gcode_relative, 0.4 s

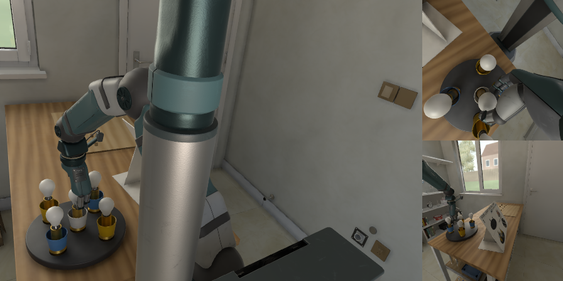R 598 110 174, 60 4 -80, -80 -5 -60, 49, tips 15 15 124, 21 79 125, 4 79 125. Base. Camera -235 280 796, 71 -55 -44, -55 -82 14

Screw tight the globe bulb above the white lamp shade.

G91 G1 X3.2 Y0.6 Z-7.5 A0.0 B0.0 C0.0 S51.9
